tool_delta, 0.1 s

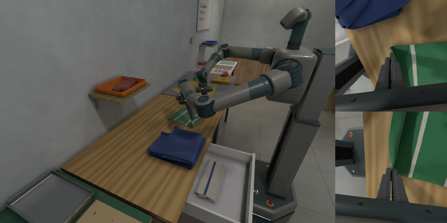R 318 646 1288, 17 95 -24, -79 28 54, 5. L 179 648 1096, 28 95 -11, -76 29 58, 3. Base. Camera 1479, 0 48 88, 100 1 0

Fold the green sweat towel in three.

R499535499516500499499 L500536497515501500497 B500500500
